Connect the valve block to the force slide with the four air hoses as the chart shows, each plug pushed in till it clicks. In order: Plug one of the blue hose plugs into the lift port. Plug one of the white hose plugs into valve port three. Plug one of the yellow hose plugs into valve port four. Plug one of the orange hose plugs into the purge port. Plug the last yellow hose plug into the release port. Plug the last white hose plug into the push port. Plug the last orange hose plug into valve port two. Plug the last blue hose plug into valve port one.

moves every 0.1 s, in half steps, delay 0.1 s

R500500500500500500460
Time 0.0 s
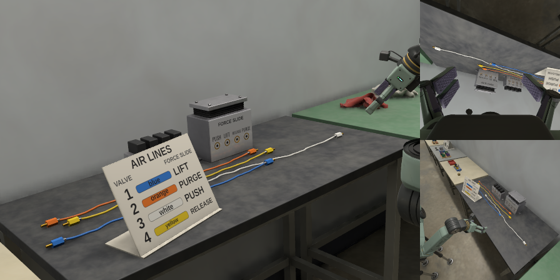C517 R612591614448575542449513415120e673603524

R499500497497500501460
R495498493496500504460
R482496482487498509460
R469494469474496516460
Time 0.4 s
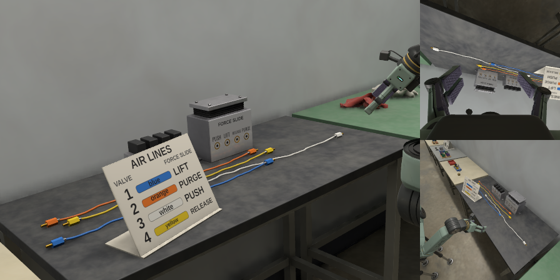C517 R612591613447575540449509415102e673603525

R453490452458496526460
R437486437443496534460
R428482433431498535460
R424480437425500534465
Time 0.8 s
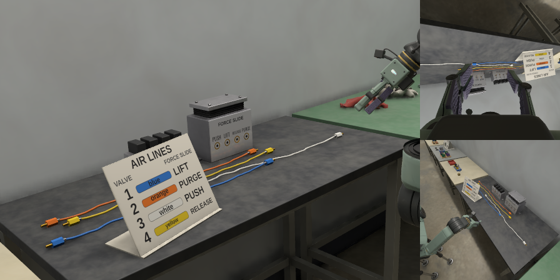C517 R599588600429570508454463419061e668603530

R420478445419508531500
R422478454418514526500
R423478466419520520500
R424478478420528513500
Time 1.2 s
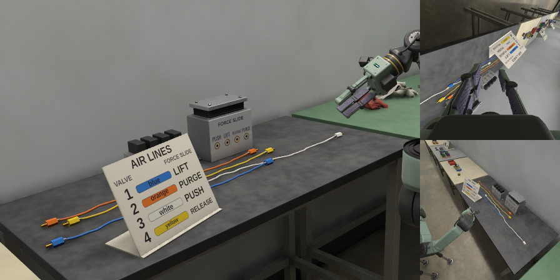C517 R582583590416551480460418460035e663605536

R424480487420536512500
R426484496424540509500
R424490504428546511500e515506483
R423494511431550513500e523502476
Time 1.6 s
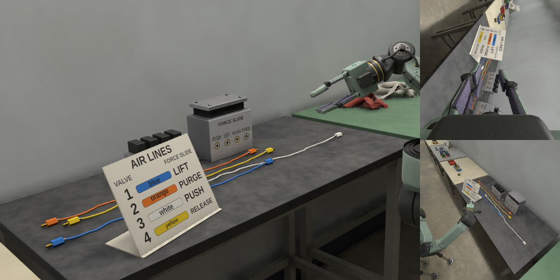C517 R568580588409535480462409515035e663606536

R426500514435554519500
R426506519438554525500
R431512521447552530500
R438516521453548535500
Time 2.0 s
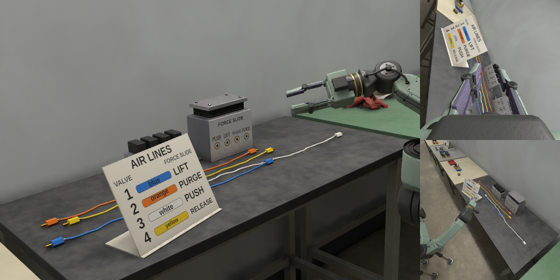C517 R550580592401515507494428569035e669607529

R446518518459544538500
R452520516464540540500
R458522513467538539500
R464522509470536538500
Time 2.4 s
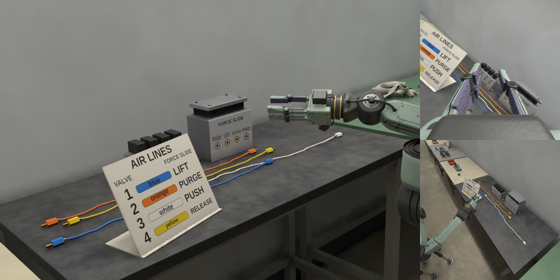C517 R538584596407493535534455582035e671604527

R469522509469536536500
R471524508469536536500
R476522504469538531500
R478522500467542526500
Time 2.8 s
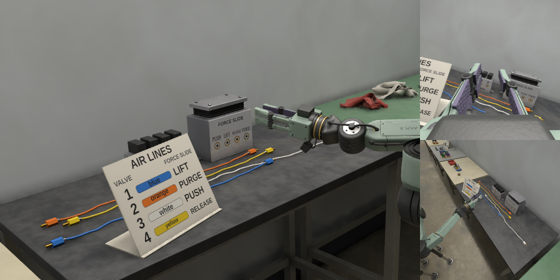C517 R532589597422482560563487577035e665593532

R481522497466544519500
R484522492464546513500
R488524483460548509500e411450556
R494524472454548502500e406448549
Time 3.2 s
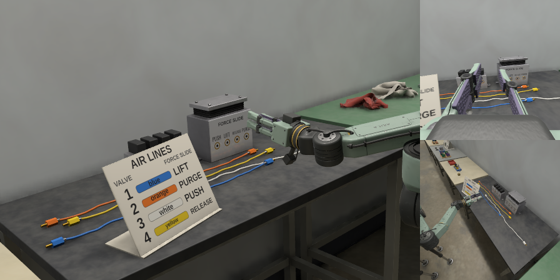C517 R529594595448494585584514552035e650583544

R501524458452542494500e411450536
R505526445448536487500e422456526
R513526433445530484500e437464518
R520528420441522479500e452474512
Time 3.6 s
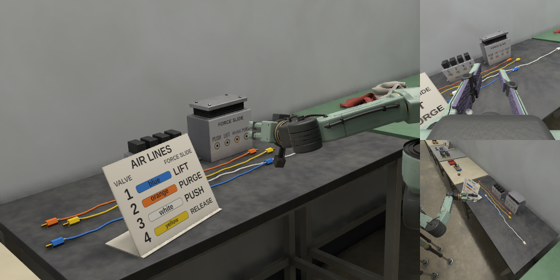C517 R530599585473530591595521521035e634574549

R526534412439514474500e467484508
R532540404435508470500e473494509
R531544415441502470500e478502509
R526546430453500474500
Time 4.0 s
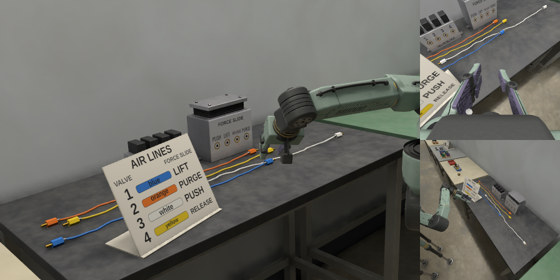C517 R536608566489571570599508508035e629572551

R517542457471500481500
R507532481487500491500
R502522496
R500512500
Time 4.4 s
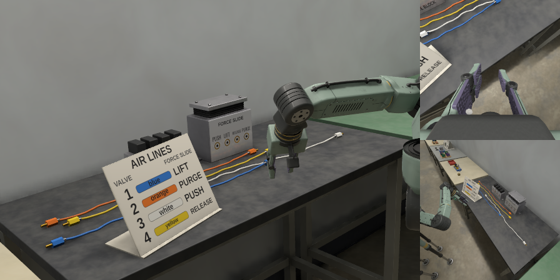C517 R539615560495580560600500508035e627574552

hold
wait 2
B501500499
B506499496
B516496491
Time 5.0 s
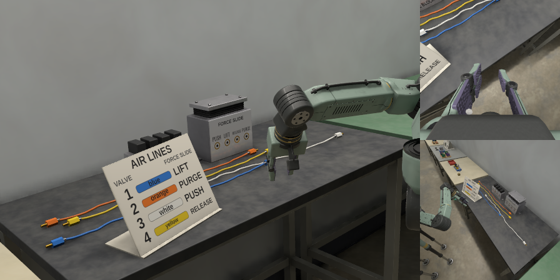C517 R539615560495580560600500508035e627575553

B528493485
B538491479
B548489474
B554487470
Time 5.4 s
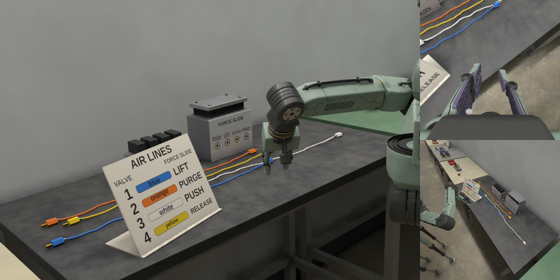C517 R536615575498580560600500502035e623575566

B560485467
B563484464
B566483463
B564484464
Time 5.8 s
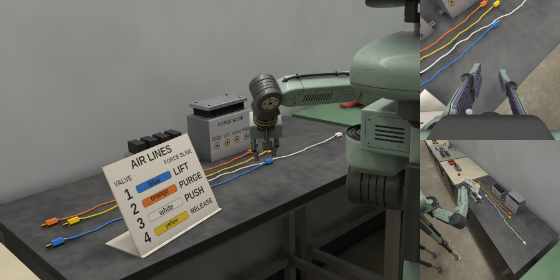C517 R532615601503580560600501494035e618575582

B563484465
B559485467
B553487470
B545489474
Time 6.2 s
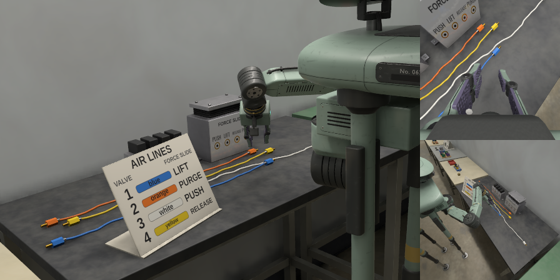C517 R531616637510580559598500482035e614575610

B536491480
B525494486
B514497492
hold
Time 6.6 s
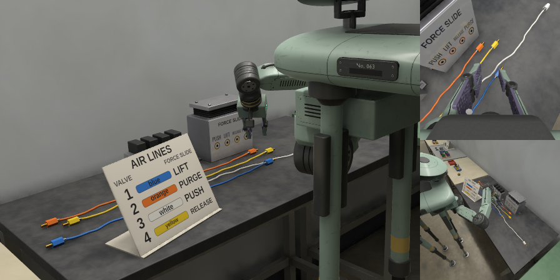C517 R532616654514580558597500477035e613575620

hold
hold
hold
hold
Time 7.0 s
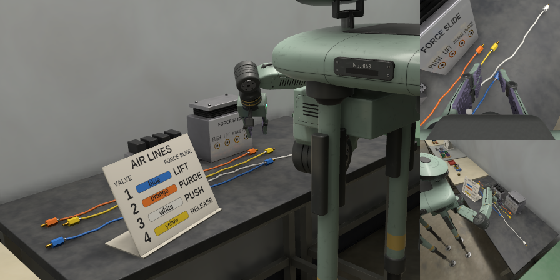C517 R532615653514580558597500477035e613575619

hold
E501501
E514510
E541529
E574553
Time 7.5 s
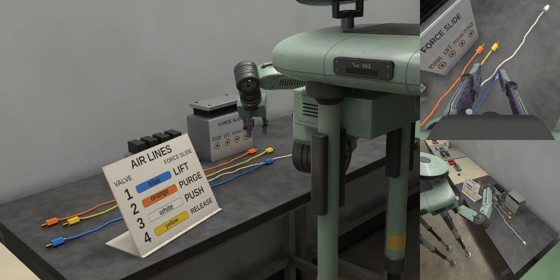C517 R532615654514580558597500477035e613575620

E599571
E606576
E591566
E561544
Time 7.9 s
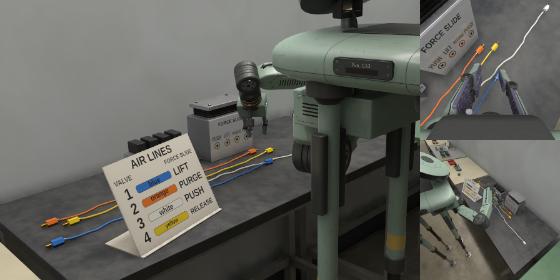C517 R532615654514580558597500477035e613575620

hold
hold
hold
hold
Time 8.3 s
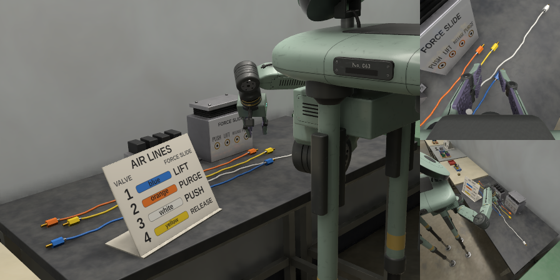C517 R532615654514580558597500477035e613575620

hold
hold
R500500500500502500500e498488496
R503502500500508500500e495474493
R506506500501518499500e485458492
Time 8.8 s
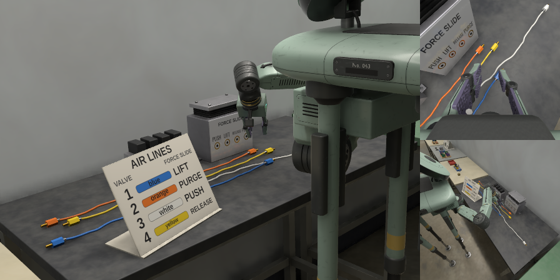C517 R532616654515580558597500475035e613574619

R507508501501528499500
R510510501500538500500
R513512501495544503500e467488516
R513518501488542508500e480502514
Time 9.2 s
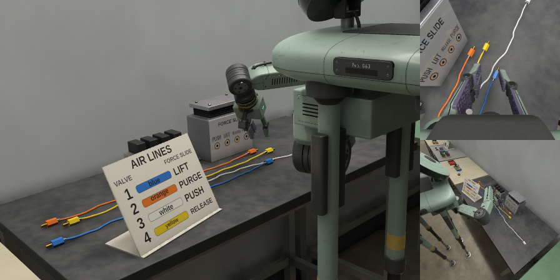C517 R534618654528580553589500453035e608568620

R510524498481538512500e495516512
R507532498473530521500
R506536500469524529500e528532496
R506538500472520528500e535520485
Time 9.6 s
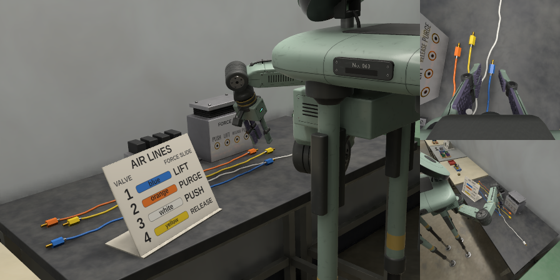C517 R536623654529591531573500432035e607571622

R504536498476516524500e531526490
R501530499483510519500e525534496
R501524501489506512500e518526498
R501516501
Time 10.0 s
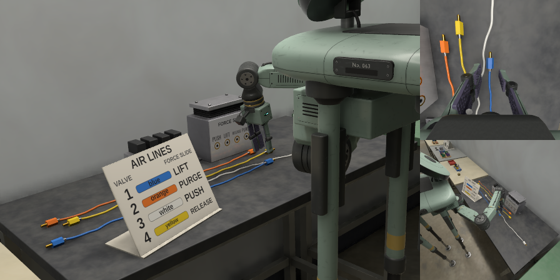C517 R536631654515598513566500425035e614578621

R501508501499502501500
hold
hold
R500500500
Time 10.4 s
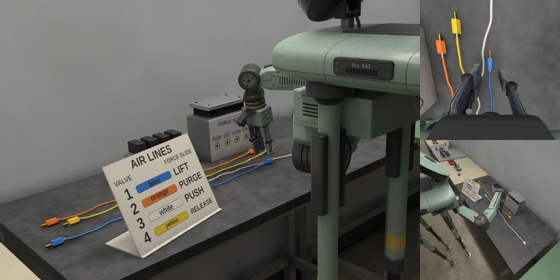C517 R537632654515598512565500424035e614579620

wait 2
R501504501499500501495
R503508503496498504489
R506518505492498512500
R509528505488500516500
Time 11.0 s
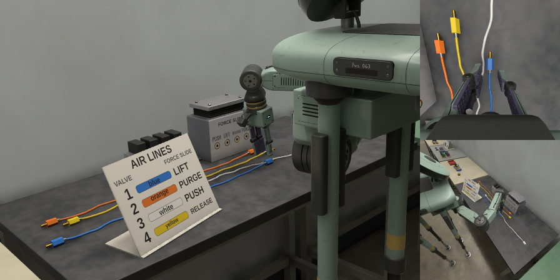C517 R537634654511599509566500425025e616582620

R509532505488500513500
R504528504493500507500
R501520501
R501512499
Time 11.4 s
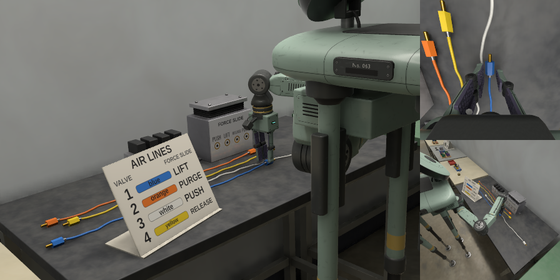C517 R538640655504600504565500424024e619589619

R505506494
R509502490
R511500488
R511500488
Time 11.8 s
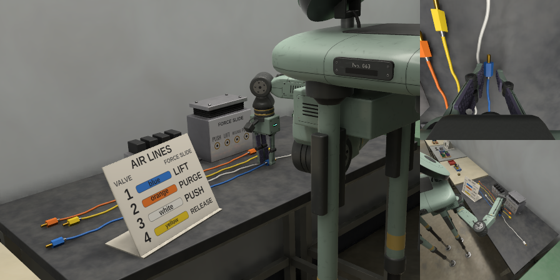C517 R540641654504600504565500424025e621589618

R508500491
R503500497
R497504500505500494500
R495506503509500490500e485476508
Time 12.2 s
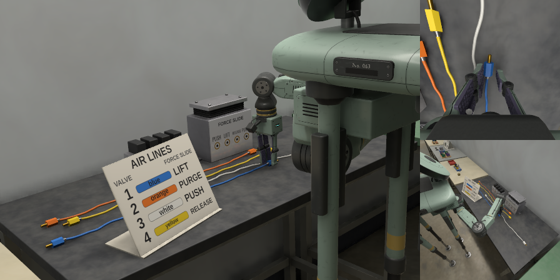C517 R541641652504600504565501424024e622589617

R496506502512500487500
R497506500512500487500
R499504499
R499502499503500497500
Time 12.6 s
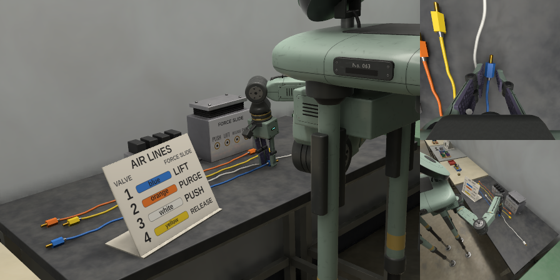C517 R540642653514598513565501424024e618584619

hold
hold
R500502500499500499475
hold
hold
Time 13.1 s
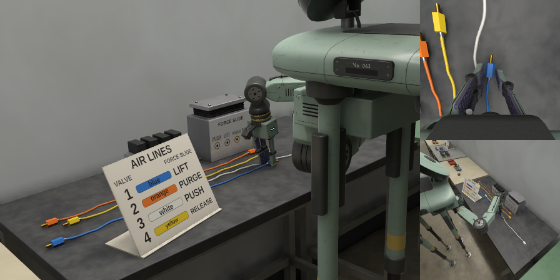C517 R540642653514598513565501424023e618584619

hold
hold
hold
hold
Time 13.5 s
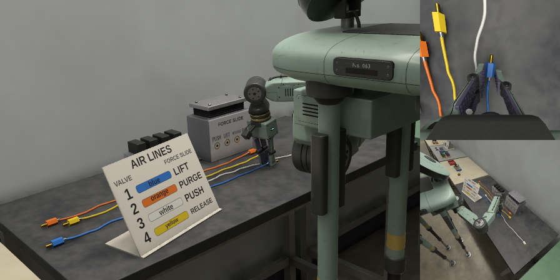C517 R540642653514598513565501424019e618584619

hold
R501502499500500500510
R501502499500500500507
hold
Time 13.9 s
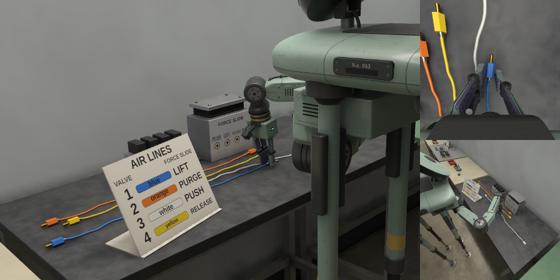C517 R540642652514598513565501424021e618584619

R499502501
R499502501500502500500
R499504501500506500500
R499504501500510500500
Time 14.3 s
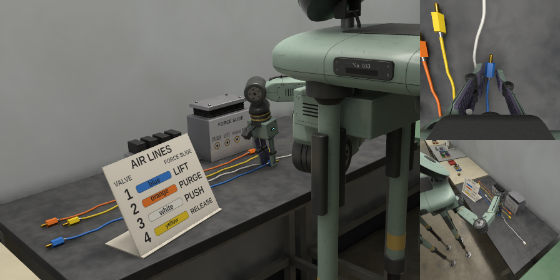C517 R540642652514598513564501424025e618584619

R499504501499512499500
R500504503499510499500
R500504503500506500500
hold
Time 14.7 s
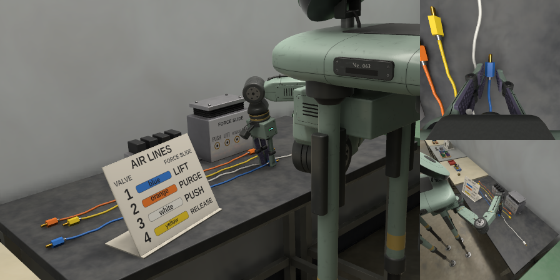C517 R540642653515598511559500419024e617584620

hold
R501502501500502500474
hold
hold
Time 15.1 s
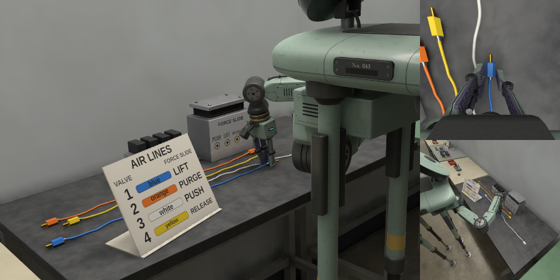C517 R540642653515598512558501419021e617584620

R501504501499500499500
hold
hold
hold
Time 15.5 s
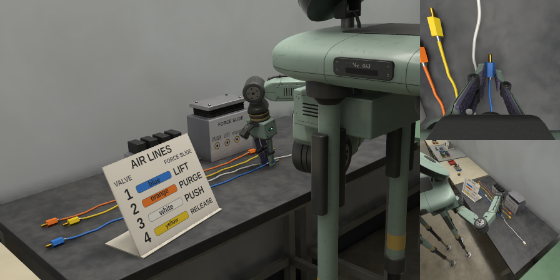C517 R540642653515598511559500419018e617584620

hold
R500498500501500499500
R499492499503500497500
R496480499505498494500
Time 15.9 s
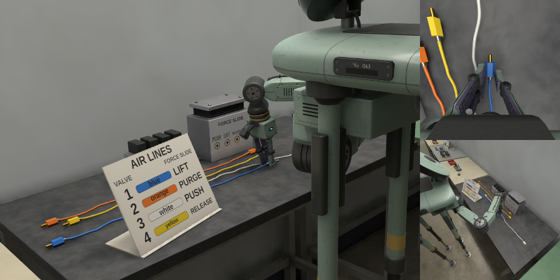C517 R540642653516598512559500419018e617583620

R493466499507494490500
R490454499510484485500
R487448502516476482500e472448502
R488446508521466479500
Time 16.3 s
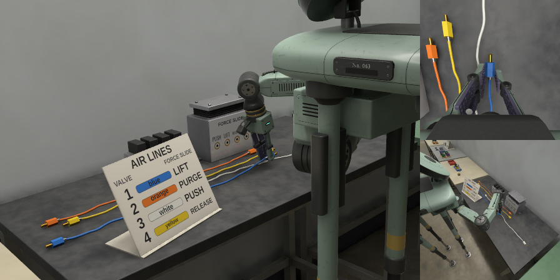C517 R538634652523595520565500424019e612575621

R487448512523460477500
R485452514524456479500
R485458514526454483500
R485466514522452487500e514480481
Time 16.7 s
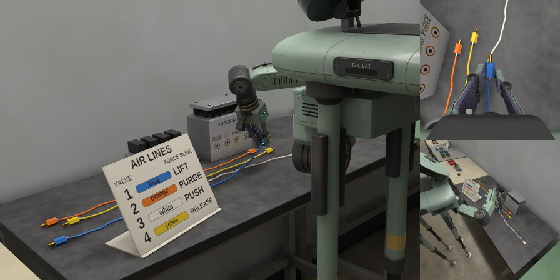C517 R535624655528587540582500443019e608568620

R484472512518450492500e527492476
R482482514511448497500e541512475
R482494514506446500500e550532477
R482500514500446500500e550542480
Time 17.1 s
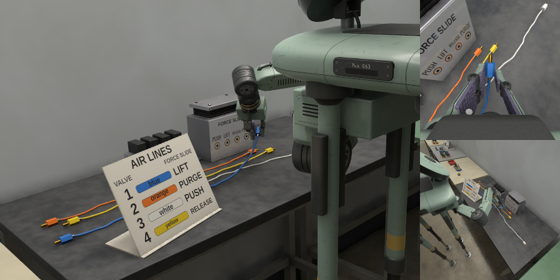C517 R532618657514579560597500477018e613567616

R481504512494446500500e547544480
R479508511487446499500
R481512510481448497500
R484516509476452494500
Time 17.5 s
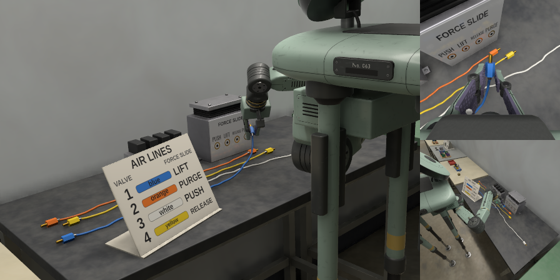C517 R527619660488582555598500521018e624578612

R485520508471454490500
R485522508471456487500
R485522511474460484500e469510531
R482524514476468484500e458500535
